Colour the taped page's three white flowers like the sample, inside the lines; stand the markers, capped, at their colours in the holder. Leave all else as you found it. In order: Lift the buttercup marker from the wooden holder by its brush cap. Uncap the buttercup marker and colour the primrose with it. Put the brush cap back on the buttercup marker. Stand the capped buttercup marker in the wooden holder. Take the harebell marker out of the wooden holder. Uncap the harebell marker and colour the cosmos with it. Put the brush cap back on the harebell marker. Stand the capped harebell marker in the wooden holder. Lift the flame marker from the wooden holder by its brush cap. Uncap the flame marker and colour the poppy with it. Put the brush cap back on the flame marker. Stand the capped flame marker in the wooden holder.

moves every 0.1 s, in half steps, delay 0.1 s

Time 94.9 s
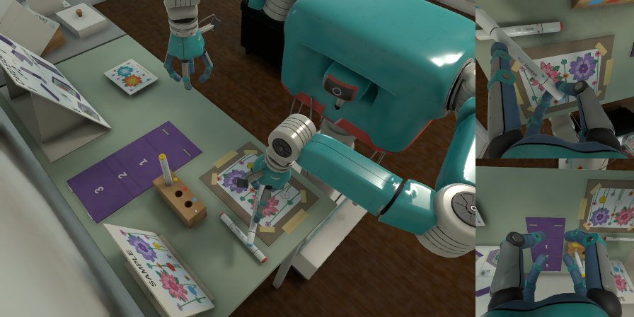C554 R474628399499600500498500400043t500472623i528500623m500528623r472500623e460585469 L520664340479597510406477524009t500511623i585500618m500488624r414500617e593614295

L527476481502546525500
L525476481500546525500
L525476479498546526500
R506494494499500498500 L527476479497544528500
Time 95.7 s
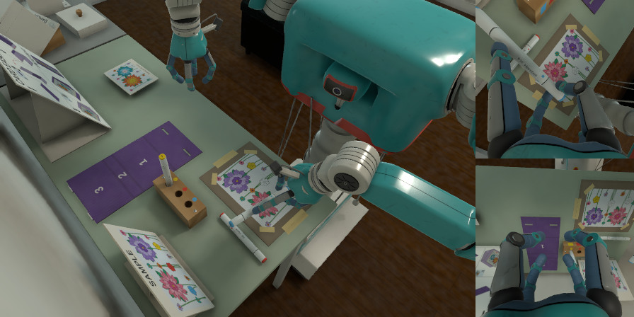C554 R478625393504600496500496400043t500472623i528500623m500528623r472500623e460584462 L531655332456585529457452576009t500511623i585500618m500488624r414500617e621617286

R565454416484494482500 L527476479491540532500
R568452413483494480500e512488427 L525476479488538533500
R570450412483492480500e516486427 L525476479486538536500
R570452412483492480500 L527478481487536538500
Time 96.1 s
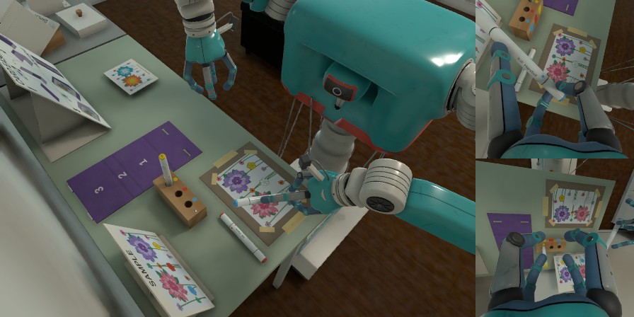C554 R493616374519597486503485401043t500472623i528500623m500528623r472500623e463582446 L536650328446575537494452588009t500511623i585500618m500488624r414500617e635619286

R568452413481494481500 L527478481485534538500
R568452413482494483500 L525478481483534539500
R569452415482494483500 L525478479483532539500
R570454412481494481500e537494431 L527478479481530540500
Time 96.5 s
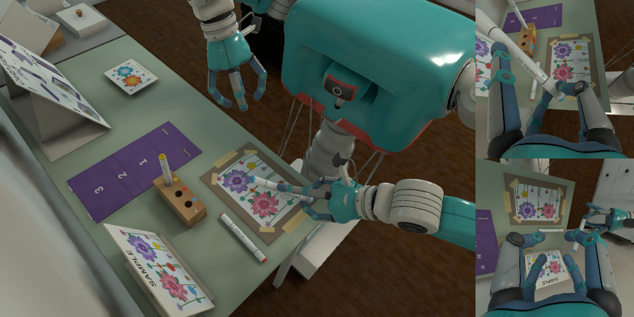C554 R510604352535590474506470405043t500472623i528500623m500528623r472500623e469581430 L542645323435561545533468589009t500511623i585500618m500488624r414500617e647622288

R568456413481494481500e541494432 L527478479479528540500
R562482425485494486500e536502442 L524478484483526537500
R556514444489496493500e525516454 L520482485485522532500
R539530464494500496500e512524471 L513488489489516525500
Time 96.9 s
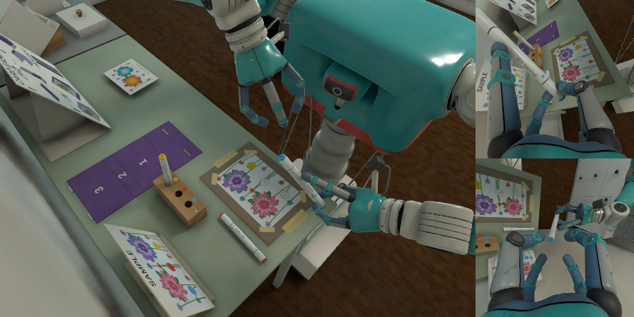C554 R523600337545583467506461408043t500472623i528500623m500528623r472500623e477581417 L547641319430551550553489584009t500511623i585500618m500488624r414500617e656627290

R522526482e505514484 L508490493492510515500
R511514494e502506493 L506492498496504508500
hold
hold
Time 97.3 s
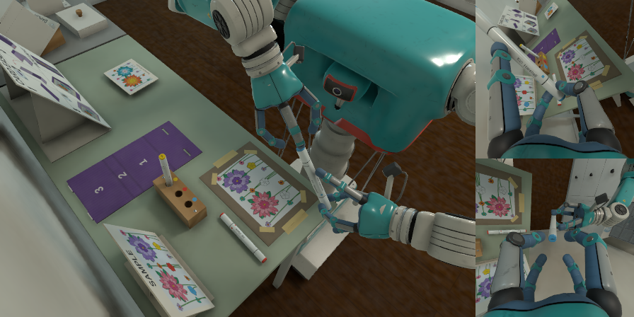C554 R527605333546582466505459409043t500472623i528500623m500528623r472500623e477584415 L548639318429546553559499581009t500511623i585500618m500488624r414500617e657629291

R501498502
hold
hold
Li505500496
hold
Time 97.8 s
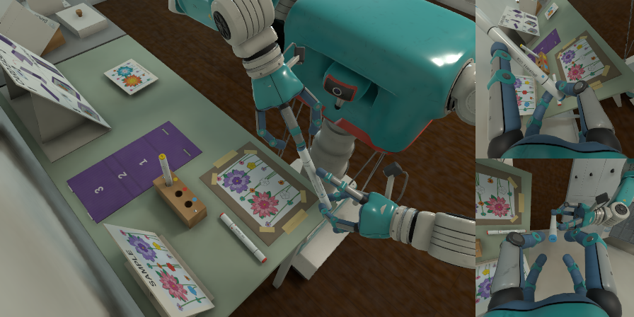C554 R527605333546582466505459409043t500472623i528500623m500528623r472500623e477584415 L548639318429546552559499581009t500511623i585500617m500488624r414500617e657628291

Li505500496r509500505
Li507500494r510500506
Li508500493r510500505
Li508500493r508500504
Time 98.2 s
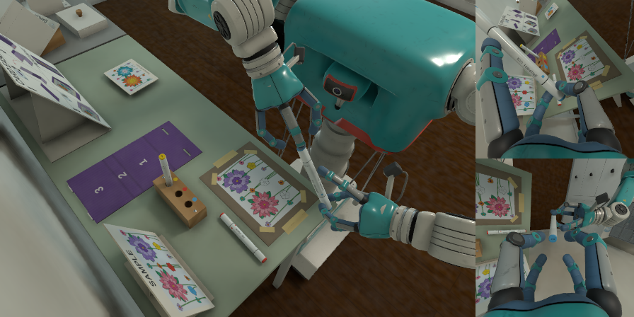C554 R527605333546582466505459409043t500472623i528500623m500528623r472500623e477584415 L548639318429546552559499581009t500511623i593500611m500488624r423500622e657628291

Lr505500502
Lr505500502
hold
hold
R504504501
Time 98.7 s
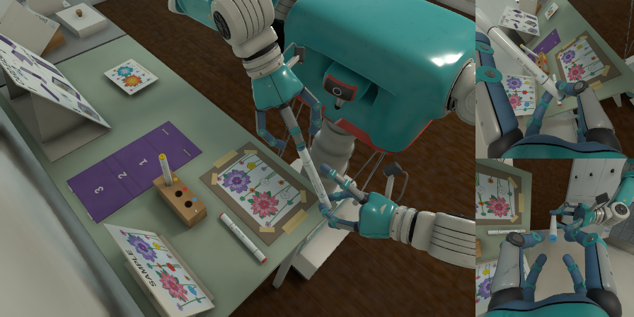C554 R527605333546582466505459409043t500472623i528500623m500528623r472500623e477584415 L548639318429546552559499581009t500511623i598500606m500488624r430500625e657628291

R508512499
R513526496
R520538489
R526546483
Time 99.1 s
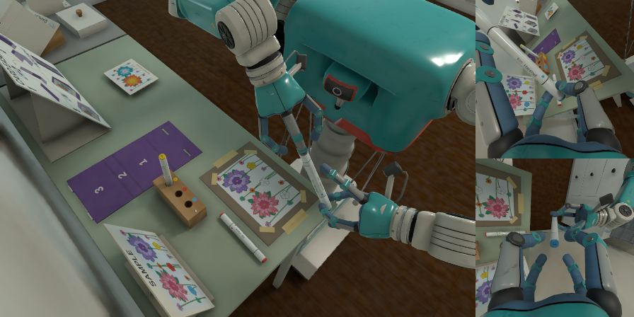C554 R530611332546582466505459409043t500472623i528500623m500528623r472500623e477587413 L548639318429546552559499581009t500511623i598500606m500488624r430500625e657628291

R529550480
R528548483
R525538486
R517526488
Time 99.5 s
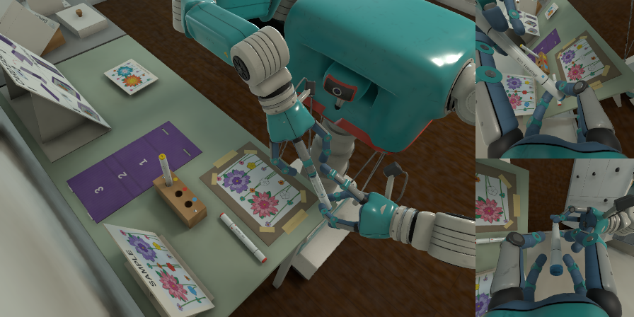C554 R536621327546582466505459409043t500472623i528500623m500528623r472500623e480592409 L548639318429546552559499581009t500511623i598500606m500488624r430500625e657628291

R512516492
hold
hold
hold
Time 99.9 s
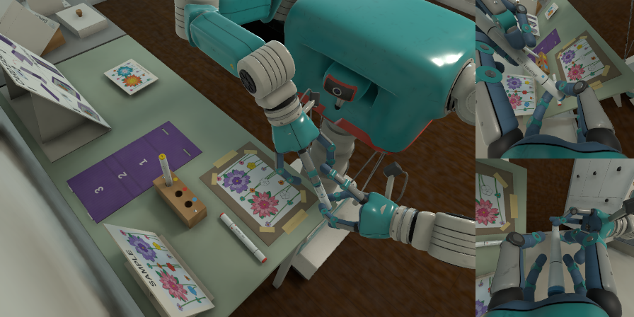C554 R537624326546582466505459409043t500472623i528500623m500528623r472500623e480593408 L548639318429546552559499581009t500511623i598500606m500488624r430500625e657628291

hold
R501498502
hold
R501496502
R501496502
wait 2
R503500501t500504500i494500500m500495500r505500500
R506504500501498502500
R508508498t500504500i494500500r505500500
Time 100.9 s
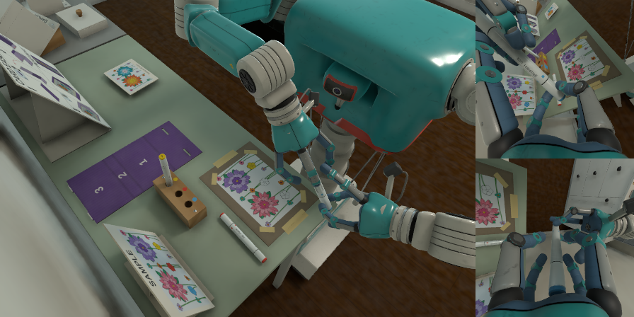C554 R537624326546582466505459409037t500475623i525500624m500525623r475500623e480593408 L548639318429546552559499581009t500511623i598500606m500488624r430500625e657628291

R510508497t500504500i494500500m500495500r505500500e506498494
R511510496501500497500t500504500i494500500m500495500r505500500e506498494
R511510496t500504500i494500500m500495500r505500500e503504497
R508506498t500504500i494500499m500495500r505500500e503508495
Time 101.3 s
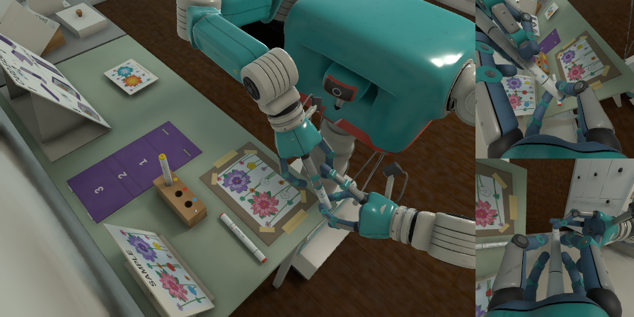C554 R539627325546582467505460409028t500479623i518500624m500520623r480500623e482593406 L548639318429546552559499581009t500511623i598500606m500488624r430500625e657628291

R506504500t500504500i494500499m500495500r505500500
Rt500504500i494500500m500495500r505500500
Rt500504500i495500500m500495500r506500500
Rt500504500i500500499m500495500r506500500
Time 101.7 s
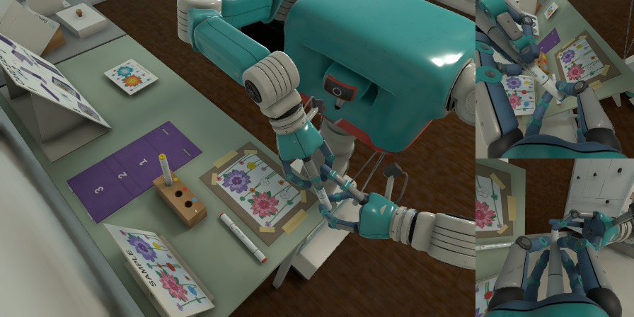C554 R540627325546582467505460409018t500484623i513500624m500515623r485500624e482594406 L549640318429547552559499581009t500511623i598500606m500488624r430500625e658629291

Rt500504500i501500499m500499499r502500499
Rt500504500m500500499r501500499
hold
Rt500508496i487500494m500485493r516500493
Rt500516489i475500484m500472483r528500482
Rt500522484i468500476m500466474r535500473
hold
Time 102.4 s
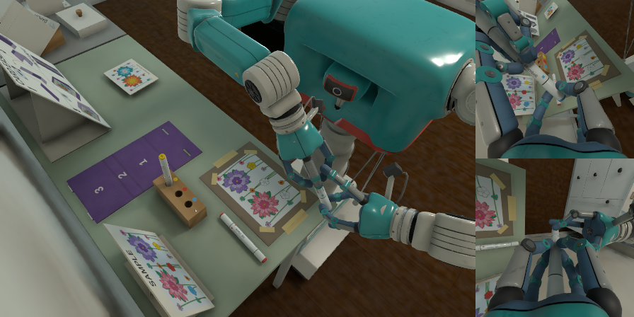C554 R539627325546582467505460408010t500489622i512500622m500513623r489500623e482594406 L549640318429547552559499581009t500511623i598500606m500488624r430500625e658629291

Ri470500477m500467475r533500474
Rt500520486
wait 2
R499494503
R494488506
R492482509t500518488i473501480m500470479r530501478
R492480509t500515490i476501484m500473482r526501482 L502500499498500501500
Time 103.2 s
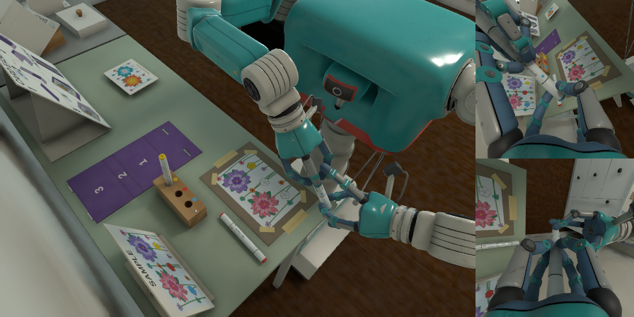C554 R539626326546582467505460408010t500489622i512500622m500513623r489500623e481593407 L548639318428546553559499581009t500511623i598500606m500488624r430500625e657629291

R489474510t500517488i473501481m500470479r529501479 L504502499
R485466513t500519487i471501478m500468476r531501476
R480462517t500518488i472501480m500470478r530501478
R478460518t500514491i478501485m500475484r525501483
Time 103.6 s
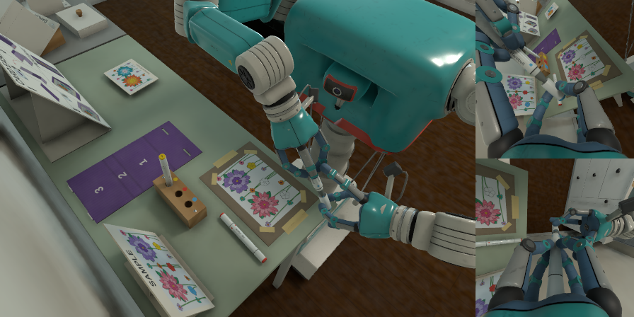C554 R535619329546582467505460409010t500489622i512500622m500513623r489500623e479591409 L548639318428546552559500581009t500511623i598500606m500488624r430500625e658629291

R476460524503500503500i477501485r524501483
R479474532509502508500i477501485r525501483
R496526539516506518500i477501485r525501483e499476511
R512580544526510527500i477501485r525502483
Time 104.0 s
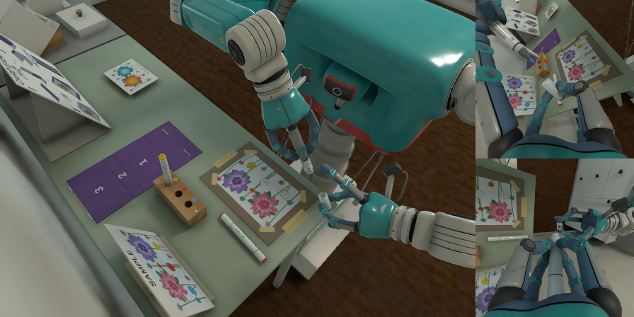C554 R532621336537589473506469405011t500489622i512500622m500513623r488500623e478586413 L548639318428546552559499581009t500511623i598500606m500488624r430500625e658629291

R519606546529512533500i477501485r525502483
R521610546530512534500i477501485r525502484
R521608546528512535500i477501485r525502484
R522606543525512532500i477502485r525502483e536506463
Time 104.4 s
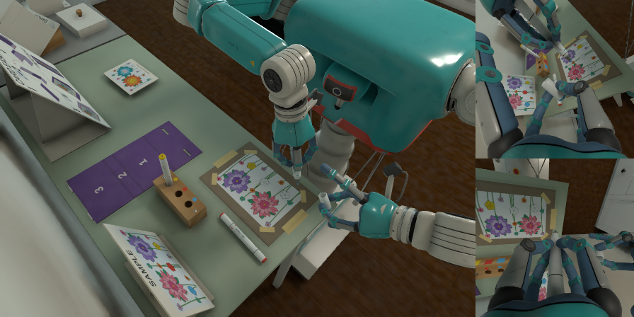C554 R535643345514598489503489401011t500489622i512500622m500513623r488500623e483587408 L548639318428546552559499581009t500511623i598500606m500488624r430500625e658629291

R517596534521510525500i477502485r525502483e533512466
R512580524514506518500i477502485r525502483
R507556515507504510500i477502485r525502483
R502534508i477502485r525502483
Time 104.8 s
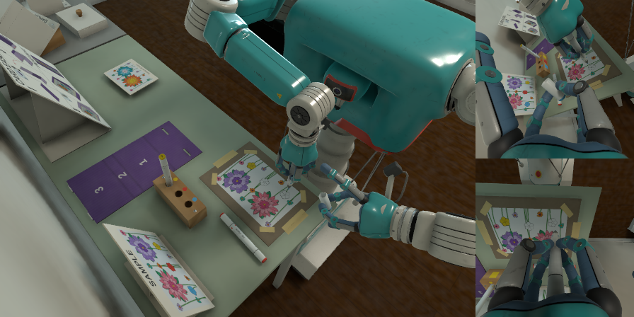C554 R537661350499600500498500400011t500489622i512500622m500513623r488500623e489590401 L548639318428546552559499581009t500511623i598500606m500488624r430500625e658629291

R501514502i477502485r525502483
Ri477502485r525502483
Ri477502485m499475484r525502483
Ri477502485m499475484r525502483
R501498502i477502485m499475484r525502483
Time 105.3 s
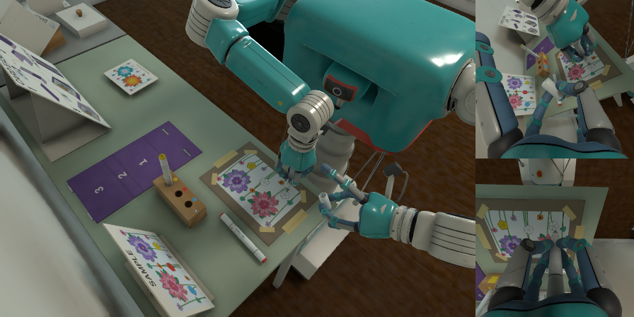C554 R537663351499600500498500400011t500489622i512500622m500513623r488500623e489591401 L548639318428546552559499581009t500511623i598500606m500488624r430500625e658629291

R501502502i477502485m499475484r525502483
R501506504i477502485m499475484r525502483
R499508504i477502485m499475484r525503483
R499508504i477502485m499475484r525503483
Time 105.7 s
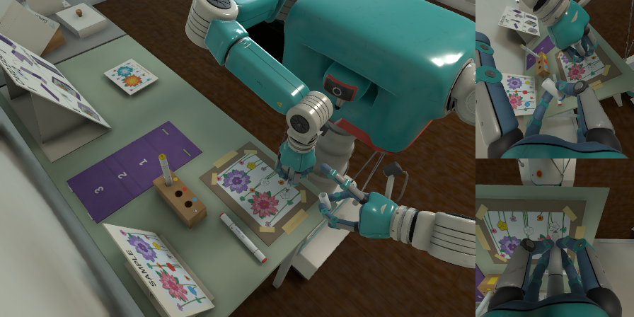C554 R537664351500600500498500400011t500489622i512500622m500513623r488500623e488592401 L548639318428546552559499581009t500511623i598500606m500488624r430500625e658629291

R499508504i477502485m499475484r525503483
R499508504i477502485m499475484r525503483
R499508503i477503485m499475484r525503483
R501506502i477503485m499475484r525503483
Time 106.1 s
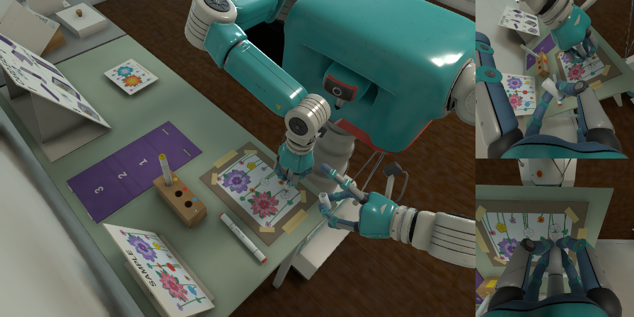C554 R536667352499600500498500400011t500489622i512500622m500513623r488500623e488594401 L548639318428546552559499581009t500511623i598500606m500488624r430500625e658629291

R501506502i477503485m499475484r525503483
R501504502i477503485m499475484r525503483
R501504502i477503485m499475484r525503483
R502504499i477503485m499475484r525503483
